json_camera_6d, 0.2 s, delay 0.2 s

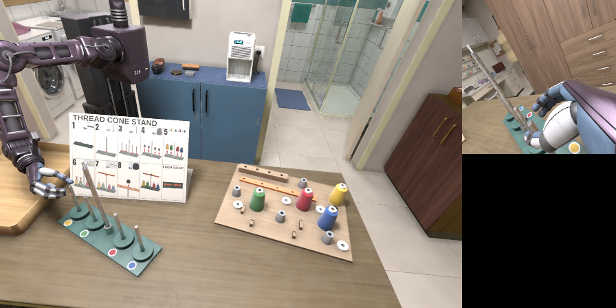R -480 94 693, 89 35 29, 3 59 -81, 29, tips 12 18 104, 20 60 105, 5 61 105, -8 33 53, -18 34 47. Base. Camera 1516, 7 -79 -61
{"arm": {"position": [-0.480, 0.094, 0.693], "rotation": [0.452, -0.727, -0.517, 0.026, 0.591, -0.806], "gripper": 0.029, "thumb": [0.012, 0.018, 0.104], "index": [0.020, 0.060, 0.105], "middle": [0.005, 0.061, 0.105], "ring": [-0.008, 0.033, 0.053], "little": [-0.018, 0.034, 0.047]}, "base": [0.000, 0.000, 0.000]}

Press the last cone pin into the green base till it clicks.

{"arm": {"position": [-0.473, 0.062, 0.686], "rotation": [0.451, -0.727, -0.517, 0.029, 0.592, -0.806], "gripper": 0.030, "thumb": [0.013, 0.018, 0.104], "index": [0.020, 0.061, 0.105], "middle": [0.005, 0.061, 0.105], "ring": [-0.008, 0.033, 0.055], "little": [-0.018, 0.033, 0.049]}, "base": [0.000, 0.000, 0.000]}
